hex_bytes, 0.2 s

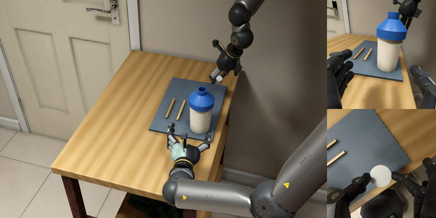R 203 907 1225, -24 93 28, 75 -1 66, 34, tips 0 -28 144, 23 79 144, 0 24 146, -23 84 143. L 76 923 933, 17 9 98, 99 -1 -17, 104, tips 0 62 145, 23 -59 146, 0 -60 147, -23 -60 147. Base. Camera 1019, -1 66 75, 100 1 0

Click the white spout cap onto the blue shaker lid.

7FE6886198A77E266CD858008008008007EC8088008008008008008008008008008008008002B4800800800800800800800800800800800800800800800
